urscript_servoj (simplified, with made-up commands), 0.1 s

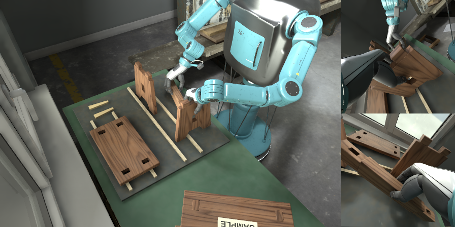R joints 52 16 -61 103 12 -92 85, 527 -35 102, 8 23 -97, 94 -33 0, 22, tips 15 27 124, 20 64 126, 4 65 125. L joints 71 32 -51 71 94 -81 -61, 563 160 170, 3 -4 -100, -1 100 -4, 14, tips 17 -30 125, 23 -58 126, 4 -59 126. Torso joints 284. Base. Camera 1069 787 986, -37 -58 -73, -85 53 0
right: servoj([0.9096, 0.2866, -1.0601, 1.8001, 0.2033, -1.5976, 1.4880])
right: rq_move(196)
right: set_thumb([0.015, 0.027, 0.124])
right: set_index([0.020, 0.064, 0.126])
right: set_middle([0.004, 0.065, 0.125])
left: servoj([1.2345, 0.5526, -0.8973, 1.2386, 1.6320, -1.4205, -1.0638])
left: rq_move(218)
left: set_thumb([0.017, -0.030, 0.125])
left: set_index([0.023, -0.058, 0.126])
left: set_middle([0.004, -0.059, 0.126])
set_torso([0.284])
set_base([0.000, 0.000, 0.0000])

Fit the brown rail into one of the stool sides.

right: servoj([0.9143, 0.2655, -1.0593, 1.7851, 0.1891, -1.6307, 1.5077])
right: rq_move(235)
right: set_thumb([0.018, 0.055, 0.114])
right: set_index([0.020, 0.044, 0.118])
right: set_middle([0.005, 0.056, 0.122])
left: servoj([1.2230, 0.5447, -0.8967, 1.2130, 1.6247, -1.4009, -1.0875])
left: rq_move(255)
left: set_thumb([0.015, -0.058, 0.114])
left: set_index([0.020, -0.037, 0.117])
left: set_middle([0.004, -0.052, 0.123])
